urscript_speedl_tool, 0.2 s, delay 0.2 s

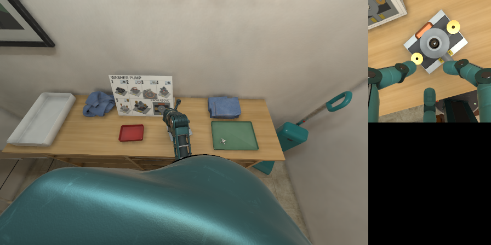R -57 698 400, 3 96 27, 63 19 -75, 44, tips 0 -30 152, 26 15 152, -26 15 152. Base. Camera 885, 0 87 50, 100 0 0

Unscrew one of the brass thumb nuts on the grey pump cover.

speedl(in_tool([-0.022, -0.054, 0.064, -0.39, -0.30, 0.47]), a=5)
rq_move(180)
set_thumb([0.000, 0.000, 0.000])
set_index([0.000, 0.000, 0.000])
set_middle([0.000, 0.000, 0.000])
set_base([0.000, 0.000, 0.00])
